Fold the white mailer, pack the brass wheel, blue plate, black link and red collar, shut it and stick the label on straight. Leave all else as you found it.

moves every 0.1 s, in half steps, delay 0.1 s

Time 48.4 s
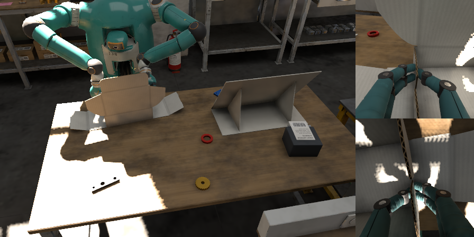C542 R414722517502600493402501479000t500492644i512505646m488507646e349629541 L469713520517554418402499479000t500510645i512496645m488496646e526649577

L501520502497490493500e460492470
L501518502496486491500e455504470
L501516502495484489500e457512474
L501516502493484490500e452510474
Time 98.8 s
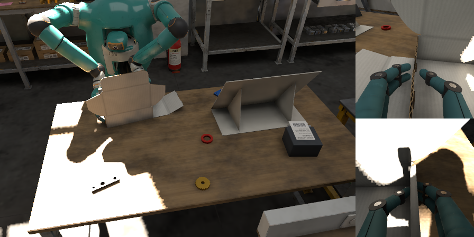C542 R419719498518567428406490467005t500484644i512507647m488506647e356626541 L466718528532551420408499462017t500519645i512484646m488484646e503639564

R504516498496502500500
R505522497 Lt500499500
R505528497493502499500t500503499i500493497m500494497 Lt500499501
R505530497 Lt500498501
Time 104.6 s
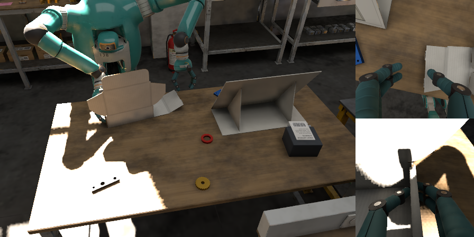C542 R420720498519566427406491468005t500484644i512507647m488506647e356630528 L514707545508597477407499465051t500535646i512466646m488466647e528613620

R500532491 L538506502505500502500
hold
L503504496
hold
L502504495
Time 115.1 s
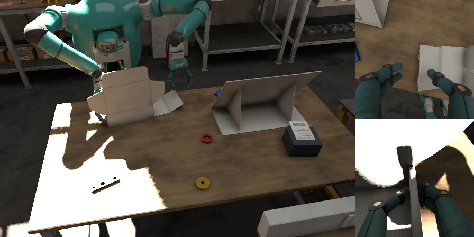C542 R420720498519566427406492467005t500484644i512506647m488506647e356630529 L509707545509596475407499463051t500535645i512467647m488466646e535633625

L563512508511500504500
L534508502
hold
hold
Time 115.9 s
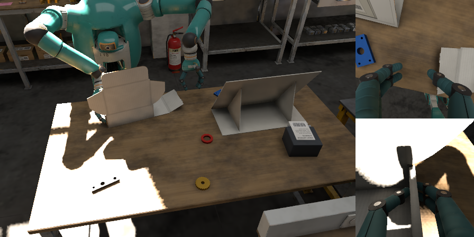C542 R420720498519566427406492467005t500484644i512506647m488506647e356630529 L520708548507598480407499463051t500535645i512467647m488466646e536634629

L488572492501500502500
L482566491498500505500
L474540488493500514500
L466514483490500522500
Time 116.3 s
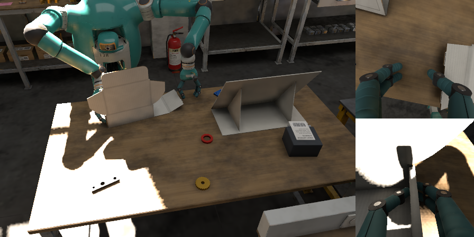C542 R420720498519566427406492467005t500484644i512506647m488506647e356630528 L517722547504598479407496463051t500535645i512467647m488466646e536639626

L465498481490500527500
L462496480489500529500t500504501
L465498481487502535500t500509502
L468500484486502537500t500515503
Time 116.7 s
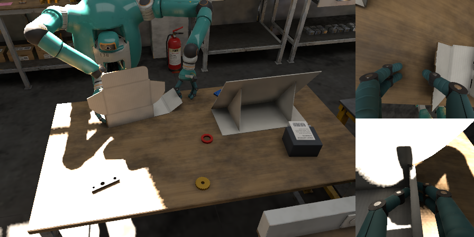C542 R420720498519566427406491467005t500484644i512507647m488506647e356630528 L510721544485595471410475464039t500522643i512467647m488466646e537641628

L471502485486502535500t500519503
L475504485487500535500t500519503
L479506488489500534500t500515501
L486498489487500533500
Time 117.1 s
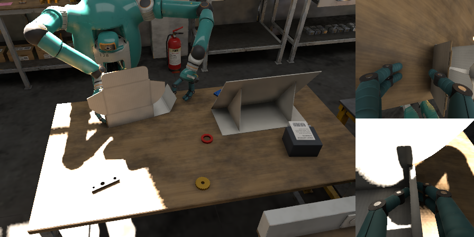C542 R420720498519566427406492467005t500484644i512506647m488506647e356630528 L505720542460583462421448468056t500540646i512467647m488467646e538645633

R497534493 L489494490485500534500t500503500
L489494490486500535500t500499500
L483494488486500535500t500497500
L476494487487500533500t500496500
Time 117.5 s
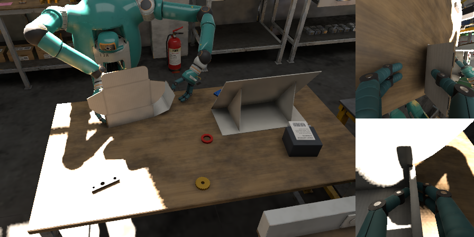C542 R420720498519566427406492467005t500484644i512506647m488506647e356630528 L502718541441566454437427475058t500542646i512467647m488467646e539652637

L465490481492500521500t500496500
L451486474t500497500
L443482472t500498500e497486475
L443482473t500499500
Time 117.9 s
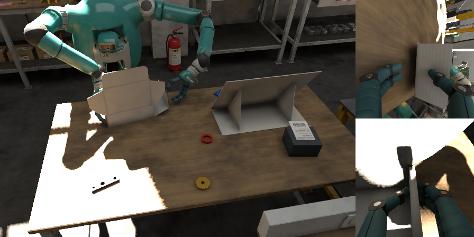C542 R420720498519566427406492467005t500484644i512506647m488506647e356630528 L493714537433556451447418479052t500536646i512467647m488466646e538657637

L445482473
L446486474
L446482474
L449480475
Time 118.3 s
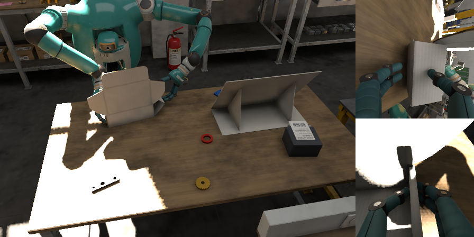C542 R420720498519566427406492467005t500484644i512506647m488506647e356630528 L481709533433556451447418479052t500535646i512467647m488466646e537655631

L453474475
L457470478501500497500
L463480482505498487500
L467498487508496474500t500499500
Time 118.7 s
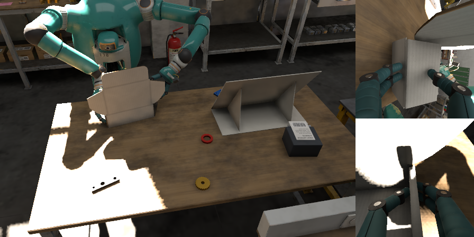C542 R420720498519566427406492467005t500484644i512506647m488506647e356630528 L470703529434557451445419479052t500535646i512467647m488466646e536651625

L475510489509496467500
L481518493510496464500t500499500e473426446
L486522493512496464500e468432445
L488522492514496463500e465448444
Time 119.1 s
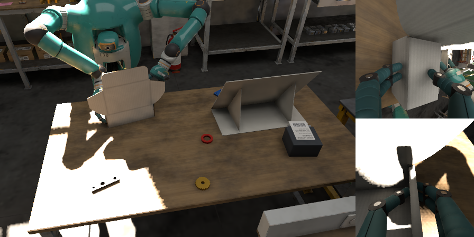C542 R420720498519566427406492467005t500484644i512506647m488506647e356630528 L465705528451574454428436473052t500536646i512467647m488466646e532637615

L489524492514496463500
L489522492512496464500
L491518491509498467500t500499500
L494516492509498472500
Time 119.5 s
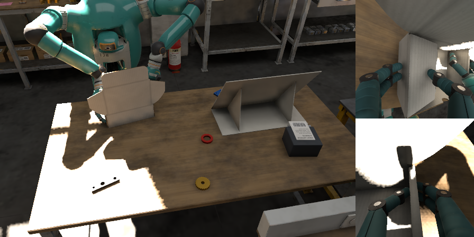C542 R420720498519566427406492467005t500484644i512506647m488506647e356630528 L463709527474587459415459467051t500535645i512467647m488466646e524628603

L497510493506498484500
hold
L502504495502500499500
hold
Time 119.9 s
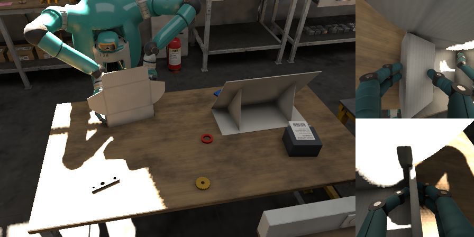C542 R420720498519566427406492467005t500484644i512506647m488506647e356630528 L462710527483591461412469465051t500535645i512467647m488466646e519626598

hold
L503508492497498488500i500504500m500504500
L508510488493496475500i500505500m500500501
L507512486493496470500m500499500
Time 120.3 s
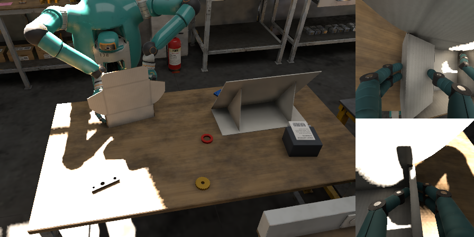C542 R420720498519566427406492467005t500484644i512506647m488506647e356630528 L463711526489591460410474465050t500535645i512468647m488467646e518626597

L508514485493496470500i500505500
L510514484489496472500t500494499i500503499m500505499e470498470
L510514484485496476500e476502476
L510514484484498481500t500494499i500502499m500506499
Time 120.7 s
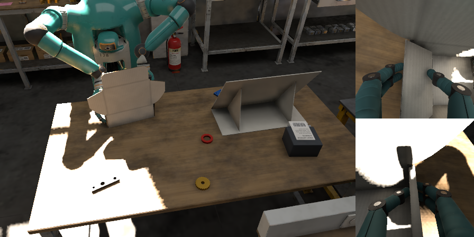C542 R420720498519566427406492467005t500484644i512506647m488506647e356630528 L465713524509588453407490463046t500533645i512472646m488468646e512625591

L512514483483498482500t500495500i500504500m500504500
R497536493 L513516485483498482500m500503500
L513516485482500484500t500495500i500503500m500503500
L513514485482500486500t500495499i500503500m500503500
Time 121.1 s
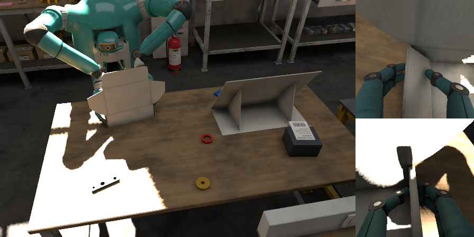C542 R420720498519566427406492467005t500484644i512506647m488506647e356630529 L467715521521578441407497463038t500530645i512475646m488473646e509627587

L514514487485498487500t500495499i500503500m500503500
Lt500495499i500503500m500503500
L506506493496500497500i500503500
Lt500495500m500503500
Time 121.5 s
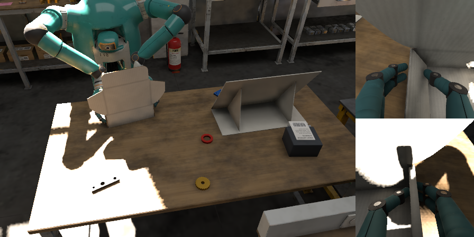C542 R420720498519566427406492467005t500484644i512506647m488506647e356630529 L468716519526571435407500463032t500527645i512478646m488476646e508631585

Lt500494499i500503499m500503499
Lt500493499i500504499m500504499
Lt500492498i500505499m500504499
Lt500491498i500504499m500504500
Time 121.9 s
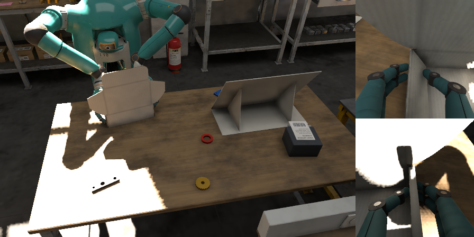C542 R420720498519566427406492467005t500484644i512506647m488506647e356630529 L468716519526570434407500463027t500524645i512481645m488480645e508632585

L506506495496500497500t500490497i500505499m500504499
L509508491492500493500t500489497i500506499m500505499
L512508492492500493500t500489497i500507499m500505499
L513508494t500488497i500507498
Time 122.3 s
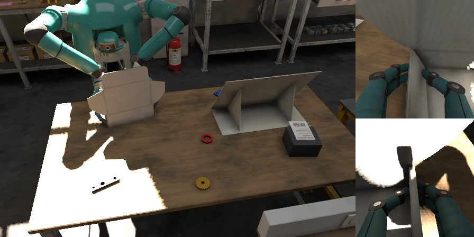C542 R420720498519566427406492468005t500484644i512506647m488506647e356630529 L469716519528567431407502464021t500522644i512484645m488483644e508633585

L513510494t500487496i500507498m500505499
L512510492501498497500t500486496i500507498m500505499
L510510493t500486495i500507498
hold
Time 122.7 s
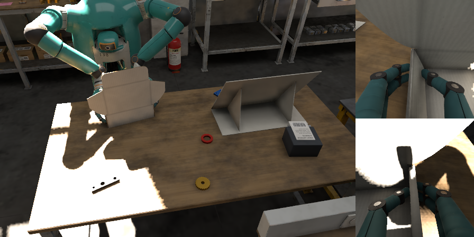C542 R420720498519566427406492468005t500484644i512506647m488506647e356630529 L469717518529565430407502464018t500521644i512485645m488485644e507634584

Li500507498
hold
Lt500487496
hold
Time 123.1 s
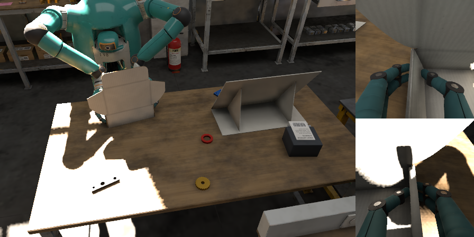C542 R420720498519566427406492468005t500484644i512506647m488506647e356630529 L469717518529565430407502463018t500520644i512485645m488485644e507634584

hold
L510510493
hold
hold
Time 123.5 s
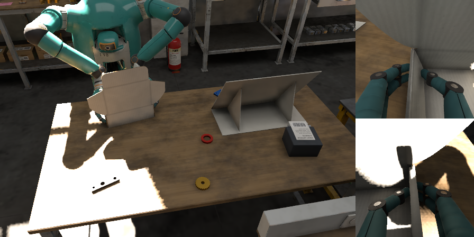C542 R420720498519566427406492468005t500484644i512506647m488506647e356630529 L469717518529565430407502464017t500520644i512486645m488486644e507634584

hold
hold
Lt500486495i500509497m500506498
L508510494t500481492i500513495m500510496
hold
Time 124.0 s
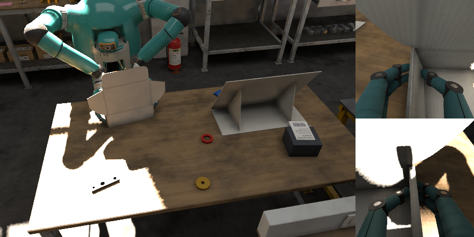C542 R420720498519566427406492468005t500484644i512506647m488506647e356630529 L469717518529565430407502464016t500519644i512486645m488486644e507634584

L507510492t500480491i500515495m500512496
hold
hold
L505508491
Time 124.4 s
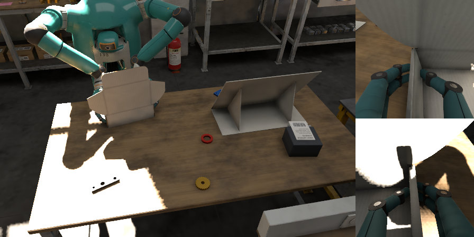C542 R420720498519566427406492468005t500484644i512506647m488506647e356630529 L470717518530565430407503463013t500518644i512487644m488487644e507635584

hold
hold
L505512491
L505516491
L505520491
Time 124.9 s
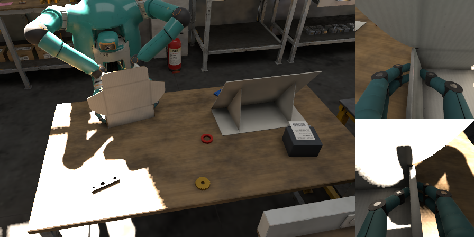C542 R420720498519566427406492468005t500484644i512506647m488506647e356630529 L470717518530565430407503463013t500517643i512487645m488487644e507635584

L505520491
L503520492t500485494i500514494
L503520492
L503520492
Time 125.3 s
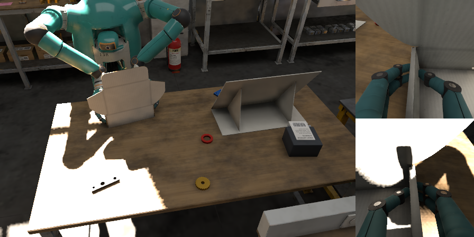C542 R420720498519566427406492468005t500484644i512506647m488506647e356630529 L470718518530565430407503463009t500514642i512487645m488488644e507636584

L503522492t500485493i500513495
hold
L505522491
hold
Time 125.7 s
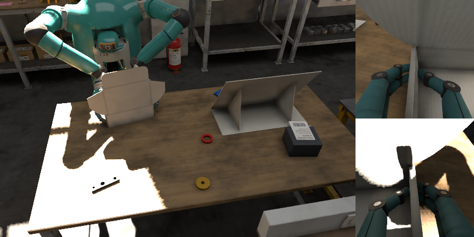C542 R420720498519566427406492468005t500484644i512506647m488506647e356630529 L470719518530566431407503462007t500512642i512488644m488488644e507636583

hold
hold
L505524491t500490496i500510496m500508497
L505528491498502501500t500493497i500508497m500506498
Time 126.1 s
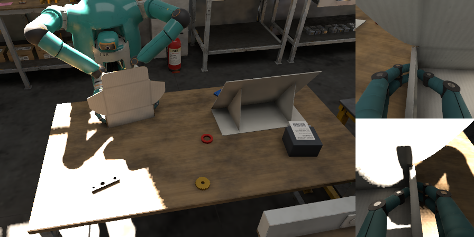C542 R420720498519566427406492468005t500484644i512506647m488506647e356630529 L470719518530566431408503462006t500511641i512488644m488488644e507636583

L505532491t500495498i500507498m500505499
L507534490496504500500t500496499i500507498m500505499
L507534490t500497500i500506499m500504499
L507536492495504498500t500499500
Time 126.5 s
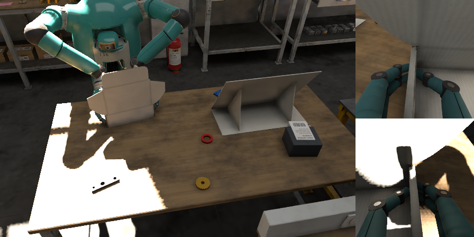C542 R420720498519566427406492468005t500484644i512506647m488506647e356630529 L470719518531566431408503462006t500509641i512487645m488486645e506636583

L507534492
L507534492490504498500i500506498m500504499
L507532492
L507534492t500501500
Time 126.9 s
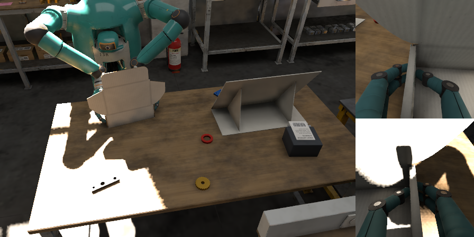C542 R420720498519566427406492468005t500484644i512507647m488506647e356630529 L470720517531566432408504461006t500509641i512486646m488486645e506637583

L508532494490506498500
L509532496488506499500
L509534496
L509536496488508499500
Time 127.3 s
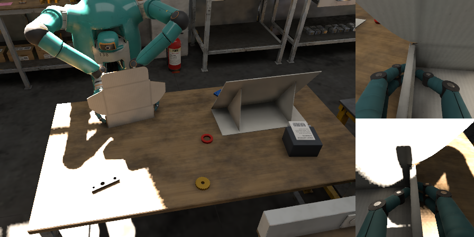C542 R420720498518566427406492468005t500484644i512507647m488506647e357630529 L470721516533565432408504460008t500510641i512485646m488484645e505638582

L504504494500500500500
hold
Lt500498500i500509498m500507498
Lt500497500i500507498
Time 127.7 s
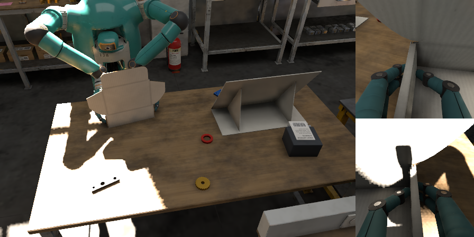C542 R420720498518566427406491468005t500484644i512507647m488506647e356630528 L470721516535567435410506458007t500510641i512486645m488486645e504638581

Li500508498
L500504496496506502500t500496499m500507498
L503510496492510502500i500509497
L505516497487512501500i500510497m500508498
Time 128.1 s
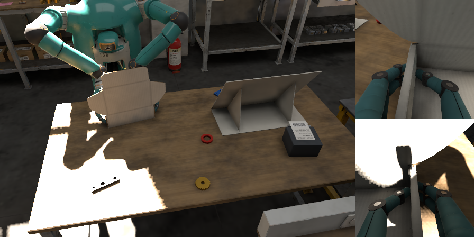C542 R420720498518566427406491468005t500484644i512507647m488506647e357630529 L470721516535566433409506458006t500509642i512486646m488486645e504638581

R497538493
Li500512496
hold
Lm500509497
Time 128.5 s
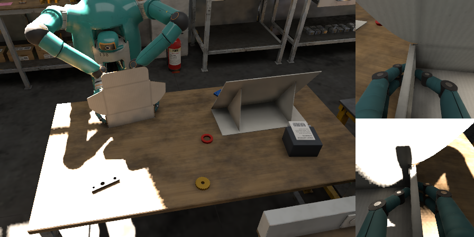C542 R420720498518566427405491469005t500484644i512507647m488506647e357630529 L470721516534564431409505460005t500508642i512485647m488485646e505639582

R497534493t500503499i500495498m500495498 L504516500t500499500i500508497m500507498
R498518496493500499500t500501500i500499500m500499500 L504508498496504502500i500502499m500502499
R501504497497500499500t500499500i500501500m500501500 L503500496498500501500t500501500i500499500m500499500
R501500497495500498500t500497500i500502500m500502500 L503498496t500502500i500497500m500497500
R501498497t500496500i500503500m500503500 L501496497496504500500t500504500i500496500m500496500
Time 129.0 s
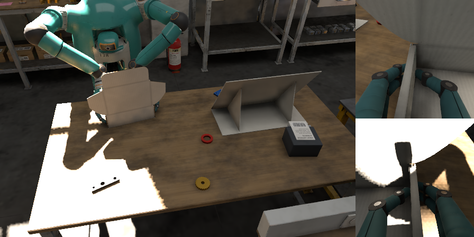C542 R420720498517568429405492469007t500483645i512508648m488507647e356629528 L470721516535565433409506458007t500508642i512485647m488484646e504639581

Rt500495500i500505500m500505500 Lt500505500i500495500m500496500
R498498505500498500500t500487501i500518500m500518500 L498498505501502502500t500513502i500491500m500491500
R493480519510498502500t500490500i500516499 L498482519510504507500t500513503m500493500
R488454530519500502500t500495500 L495456531518504511500t500511503
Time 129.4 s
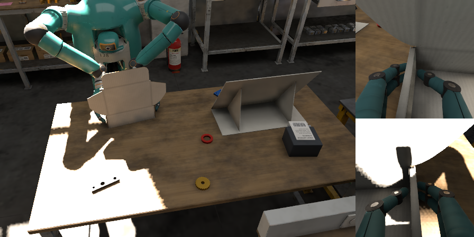C542 R420718498518566427405492468020t500477645i512514648m488513647e356629529 L470719516534564431409505459018t500515643i512479647m488479646e505637582

R484438541525500502500t500501500e462428518 L493438541525504515500t500507502e524426537
R482432546529500502500 L491432546527506516500e523422544
R480428547531500501500 L492426548529506515500t500502500m500499500
R476426544529498502500 L497426550526504514500
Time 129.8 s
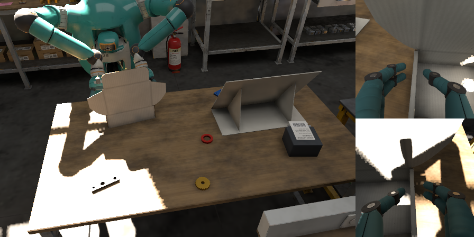C542 R417705506518577439406496467036t500472645i512526647m488526647e348614532 L469706524525576441407502463035t500526646i512474647m488475646e511623590

R461418536521498501500 L511418552518502511500
R445410528510500502500 L526410556510502507500
R434406520503500501500e408452549 L536408558e536450591
R430406515500500500500e402462555 L542408558500500500500e531458596
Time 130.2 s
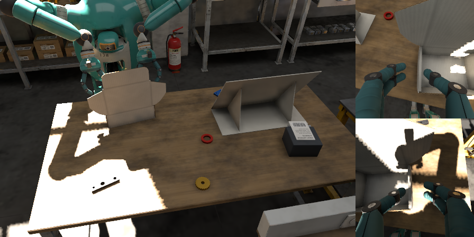C542 R409687514518585451406500466036t500473645i512526647m488526647e332601540 L471687535518585451406500466036t500527645i512474647m488474646e518610605

R426408512497502499500e396478557 L546408556497500499500e534468601
R426406512e398490561 L546406556496500497500
R426408512497500499500e407504561 L544406557
R425406510496500500500e411516559 L546406556497500499500
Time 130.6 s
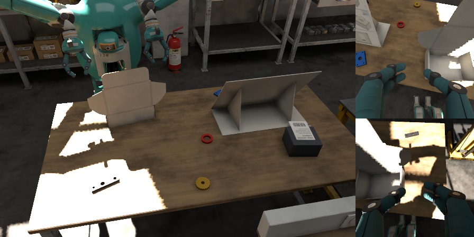C542 R393665518519584449406501466036t500473645i512526647m488526647e310596553 L481666548518584449406500466036t500527645i512474647m488474646e525603627

R427406510496500500500e419526553 L545406554497500499500
R432412510e434532542 L542414553497500499500
R446428507498502501500e454528528 L533430542
R462452504498502501500e472522515 L524452528499498498500
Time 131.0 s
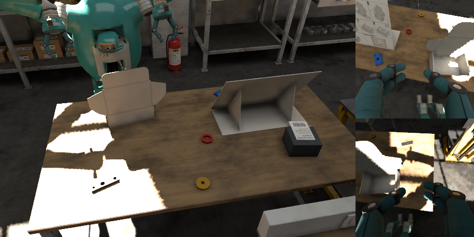C542 R378645521520582447406501466036t500473645i512526647m488526647e292601565 L490645560518582446406499467036t500527645i512474647m488474646e529604648

R480478500 L514478511
hold
R501502497
hold
